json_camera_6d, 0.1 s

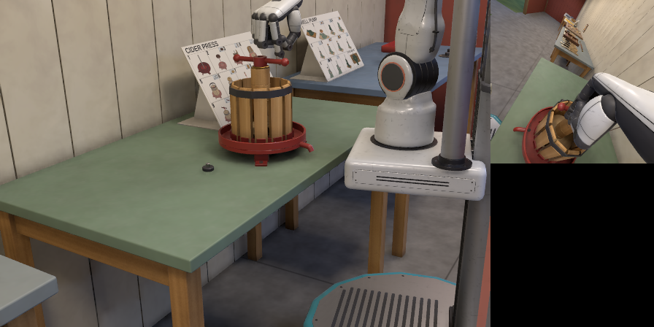R 90 -288 1578, -4 97 23, -75 13 -65, 0, tips 29 62 114, 26 59 173, 9 62 106, -14 57 94, -32 55 85. Base. Camera 1302, -3 -94 -34
{"arm": {"position": [0.090, -0.288, 1.578], "rotation": [0.665, 0.197, -0.721, -0.746, 0.129, -0.653], "gripper": 0.000, "thumb": [0.029, 0.062, 0.114], "index": [0.026, 0.059, 0.173], "middle": [0.009, 0.062, 0.106], "ring": [-0.014, 0.057, 0.094], "little": [-0.032, 0.055, 0.085]}, "base": [0.000, 0.000, 0.000]}

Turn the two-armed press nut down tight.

{"arm": {"position": [0.086, -0.286, 1.573], "rotation": [0.663, 0.197, -0.722, -0.748, 0.124, -0.652], "gripper": 0.000, "thumb": [0.030, 0.063, 0.114], "index": [0.025, 0.067, 0.176], "middle": [0.009, 0.062, 0.106], "ring": [-0.014, 0.057, 0.094], "little": [-0.032, 0.055, 0.085]}, "base": [0.000, 0.000, 0.000]}
